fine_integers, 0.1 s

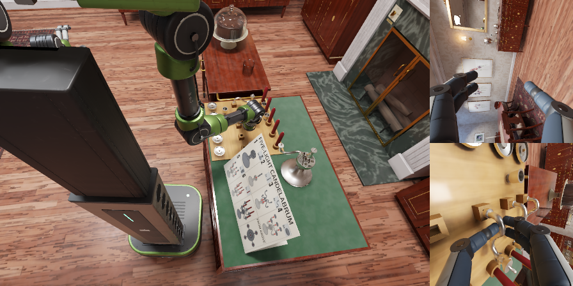R 394 -470 858, 71 11 -70, 69 10 72, 4, tips 0 -11 144, 12 10 146, -12 11 146. L 502 326 1232, 95 24 -18, -17 -4 -98, 80, tips 0 49 146, 12 -48 147, -12 -48 147. Base. Camera -369 -304 1817, 53 -1 -85, 2 -100 2
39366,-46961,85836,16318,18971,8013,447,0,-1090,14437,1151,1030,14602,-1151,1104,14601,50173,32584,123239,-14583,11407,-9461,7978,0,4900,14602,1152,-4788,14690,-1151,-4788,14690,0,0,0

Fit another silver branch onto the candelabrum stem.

39328,-47030,86855,16314,18969,8002,0,0,839,13387,1151,-456,13912,-1152,-396,13896,50144,32587,123246,-14594,11401,-9471,7995,0,4924,14600,1152,-4789,14646,-1152,-4789,14646,3,-5,1
